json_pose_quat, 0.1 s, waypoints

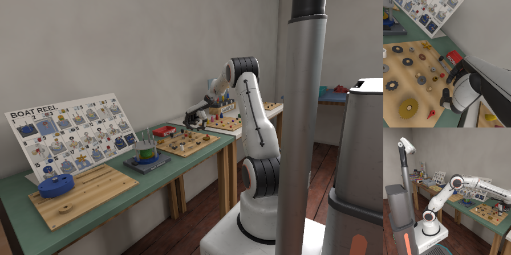R 640 -339 31, 4 3 -100, 93 36 5, 8, tips 24 45 155, 25 88 157, 9 62 105, -14 57 93, -30 55 84. Base. Camera -160 533 426, 66 -69 -30, -74 -67 -8
{"arm": {"position": [0.640, -0.339, 0.031], "rotation": [0.009, 0.563, 0.826, 0.025], "gripper": 0.008, "thumb": [0.024, 0.045, 0.155], "index": [0.025, 0.088, 0.157], "middle": [0.009, 0.062, 0.105], "ring": [-0.014, 0.057, 0.093], "little": [-0.030, 0.055, 0.084]}, "base": [0.000, 0.000, 0.000]}

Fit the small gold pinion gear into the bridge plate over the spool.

{"arm": {"position": [0.639, -0.327, 0.033], "rotation": [0.018, 0.724, 0.690, 0.018], "middle": [0.009, 0.061, 0.105], "ring": [-0.014, 0.057, 0.094], "little": [-0.030, 0.056, 0.084]}}
